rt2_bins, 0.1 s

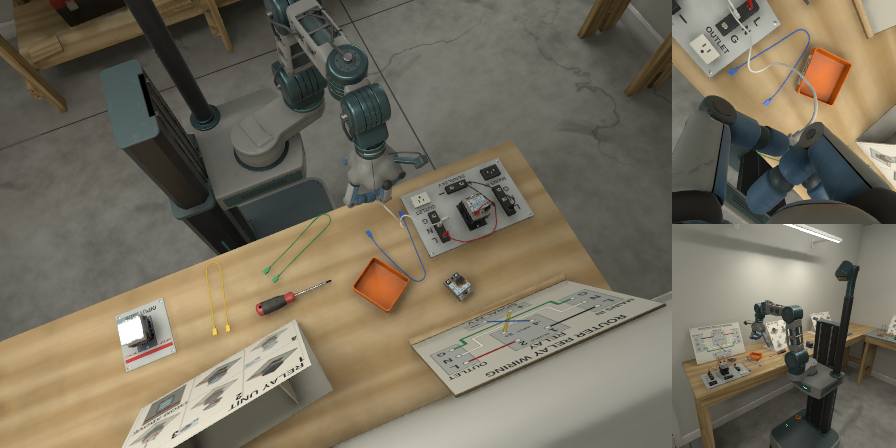R 259 -350 1086, 0 -23 -97, -98 -18 4, 1, tips 0 -7 132, -24 0 99, 0 13 132, -126 0 136. Base. Camera 77 -739 1996, 8 38 -92, 93 -37 -7

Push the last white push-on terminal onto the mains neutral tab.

0 135 128 141 123 121 107 254 128 128 128 128 128 128 128 128 128 128 128 128 128 128 128
